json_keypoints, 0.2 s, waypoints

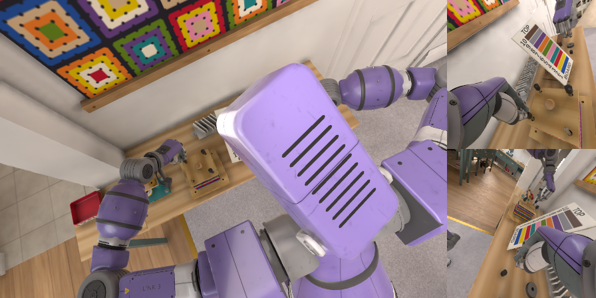R 379 -107 110, 1 0 -100, 25 97 0, 0, tips 16 44 124, 24 53 126, 6 51 125, -10 41 60. L 452 275 151, 0 0 -100, -69 72 0, 0, tips 15 -43 124, 24 -52 126, 6 -50 125, -10 -41 60. Base. Camera 108 123 926, 37 0 -93, -40 -90 -16
{"right": {"points": [378.4, -106.5, 230.0, 376.5, -116.2, 110.0, 381.5, -96.9, 110.0], "thumb": [16.0, 44.2, 123.6], "index": [24.3, 52.7, 125.6], "middle": [5.7, 50.5, 125.4], "ring": [-10.3, 41.4, 60.2]}, "left": {"points": [451.7, 275.3, 270.6, 445.0, 282.3, 150.6, 458.8, 267.9, 150.6], "thumb": [15.3, -43.4, 123.8], "index": [23.7, -52.0, 125.5], "middle": [6.2, -50.1, 125.2], "ring": [-9.9, -41.3, 60.4]}, "base": [0.0, 0.0, 0.000]}

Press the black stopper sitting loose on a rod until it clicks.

{"right": {"points": [379.1, -105.8, 230.0, 377.2, -115.6, 110.0, 382.2, -96.3, 110.1], "thumb": [15.8, 47.0, 122.6], "index": [22.9, 49.8, 124.9], "middle": [5.6, 48.8, 124.6], "ring": [-10.3, 41.3, 59.7]}, "left": {"points": [450.4, 277.7, 260.6, 443.0, 284.9, 140.6, 456.8, 270.4, 140.6], "thumb": [16.1, -49.5, 121.2], "index": [22.4, -48.6, 123.6], "middle": [5.9, -46.4, 123.4], "ring": [-9.9, -41.4, 60.4]}, "base": [0.0, -0.1, 0.000]}
